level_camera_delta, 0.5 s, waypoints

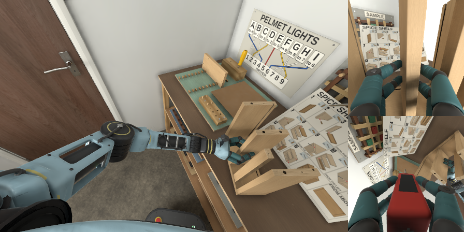R 437 188 180, 8 78 62, -72 48 -50, 33, tips 20 -23 130, 19 27 130, -19 24 130, -19 -25 131. L 294 527 231, 99 0 -16, -16 0 -99, 13, tips 19 16 130, 19 -14 131, -19 -14 130, -19 16 131. Base. Head 8 52. Camera 656, 0 79 62, 100 0 0

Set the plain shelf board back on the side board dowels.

R500499499500500500485t499538477i500446458m500448459r500555456 L499503499500501500511t500504500i500492500m500493501r500505500
